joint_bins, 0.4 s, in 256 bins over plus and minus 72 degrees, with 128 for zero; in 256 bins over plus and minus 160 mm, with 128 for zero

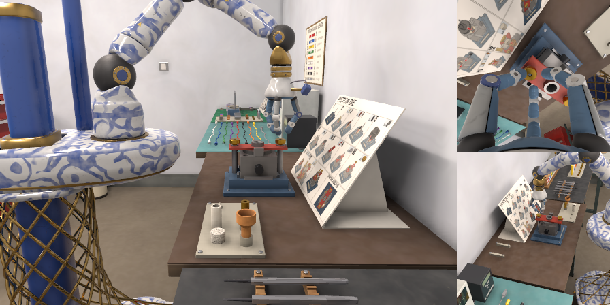R joints -25 36 -47 103 32 54 149, 514 -83 175, 1 -2 -100, -100 7 -1, 30, tips 0 -22 147, 20 12 146, -20 11 147. Torso joints 571. Base. Camera 156 -967 337, 22 95 -24, 97 -23 -1

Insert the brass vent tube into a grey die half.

145 121 133 139 124 120 90 30 128 133 126 122 125 126 134 125 126 128 128 128 128
